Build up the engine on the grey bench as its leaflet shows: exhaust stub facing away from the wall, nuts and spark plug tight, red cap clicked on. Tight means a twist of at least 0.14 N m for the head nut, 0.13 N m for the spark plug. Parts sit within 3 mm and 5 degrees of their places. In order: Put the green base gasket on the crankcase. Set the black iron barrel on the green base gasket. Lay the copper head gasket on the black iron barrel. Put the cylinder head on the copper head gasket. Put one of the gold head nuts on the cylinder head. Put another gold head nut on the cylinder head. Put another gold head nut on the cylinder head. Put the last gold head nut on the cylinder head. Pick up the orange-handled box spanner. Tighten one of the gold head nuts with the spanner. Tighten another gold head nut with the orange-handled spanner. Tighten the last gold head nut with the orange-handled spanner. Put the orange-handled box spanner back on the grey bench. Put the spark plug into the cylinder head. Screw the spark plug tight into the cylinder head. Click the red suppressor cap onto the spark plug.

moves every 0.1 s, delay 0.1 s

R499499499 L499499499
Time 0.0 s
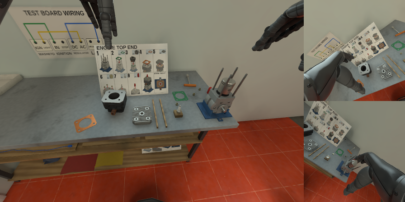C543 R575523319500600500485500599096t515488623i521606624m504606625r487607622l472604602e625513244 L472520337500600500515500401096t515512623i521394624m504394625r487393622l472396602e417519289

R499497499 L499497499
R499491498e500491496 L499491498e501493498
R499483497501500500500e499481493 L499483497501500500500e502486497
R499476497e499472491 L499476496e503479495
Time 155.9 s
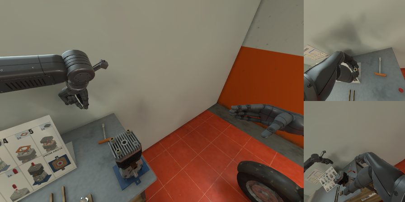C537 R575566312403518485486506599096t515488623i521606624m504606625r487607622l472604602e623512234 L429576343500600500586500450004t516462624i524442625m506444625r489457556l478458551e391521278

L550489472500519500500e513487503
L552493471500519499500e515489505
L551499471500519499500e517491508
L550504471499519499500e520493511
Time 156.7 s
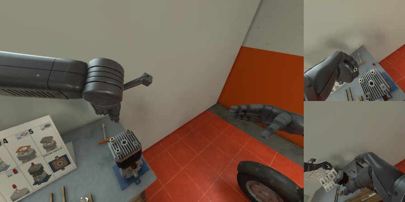C537 R575566312403518485486506599096t515488623i521606624m504606625r487607622l472604602e623512234 L471576320500600500547500412004t516462624i524442625m506444625r489457556l478458551e407514286

L532534482500515500500
L522531487499512500500
L511520493
L503508498500503499500
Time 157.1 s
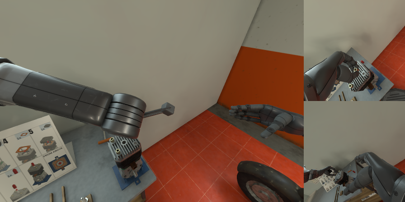C537 R575566312403518485486506599096t515488623i521606624m504606625r487607622l472604602e623512234 L482587314499600500531500405004t516462624i524442625m506444625r489457556l478458551e413518291

hold
L498499500
hold
hold
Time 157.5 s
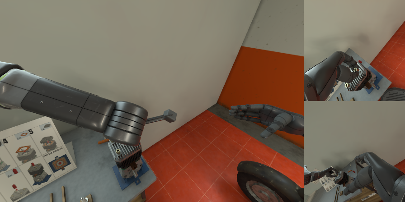C537 R575566312403518485486506599096t515488623i521606624m504606625r487607622l472604602e623512234 L483589313500600500528500404004t516462624i524442625m506444625r489457556l478458551e414519292

hold
L498500501
hold
hold
hold
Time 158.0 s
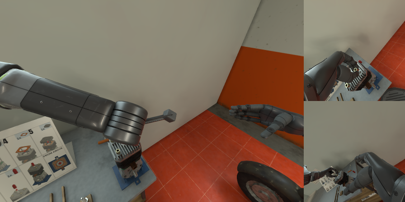C537 R575566312403518485486506599096t515488623i521606624m504606625r487607622l472604602e623512234 L483589313500600500528500404004t516462624i524442625m506444625r489457556l478458551e414519292

L498502500
L498505499
L498507499
L498507499
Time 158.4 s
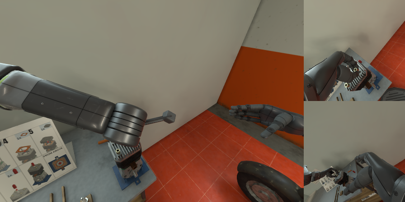C537 R575566312403518485486506599096t515488623i521606624m504606625r487607622l472604602e623512234 L483591313500600500528500404004t516462624i524442625m506444625r489457556l478458551e414520292

hold
hold
hold
L500501500
L500502500
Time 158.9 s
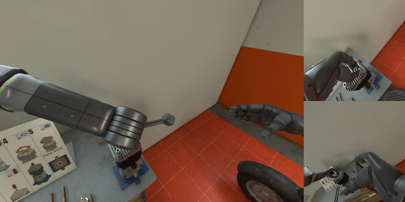C537 R575566312403518485486506599096t515488623i521606624m504606625r487607622l472604602e623512234 L483592313500600500528500404004t516462624i524442625m506444625r489457556l478458551e414521293

L499503500
L498504500
L498505500
L499505500
